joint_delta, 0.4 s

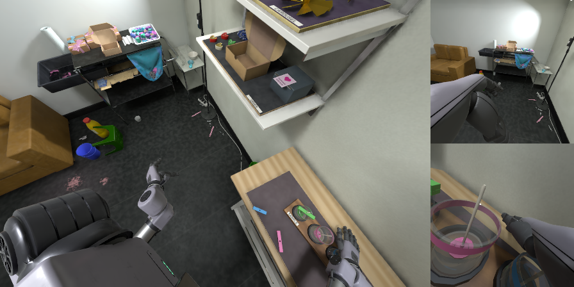R joints 7 24 65 33 -30 0, 507 -482 25, 14 10 -98, 97 -23 11, 30, tips 56 104 74, 30 143 97, 5 154 102, -20 145 97, -44 122 86. L joints -49 -7 132 -53 -56 123, 230 362 217, 62 7 -78, 11 -99 -1, 96, tips 15 12 123, 26 -105 124, 5 -106 125, -16 -106 122, -40 -102 103. Torso joints 747. Base. Camera 209 40 902, 36 30 -89, 64 -77 0

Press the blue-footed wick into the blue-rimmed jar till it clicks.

R491502503524519489499t500499501i500500500m500500500r501499500l500500501 L499503499500499503500 B500500500
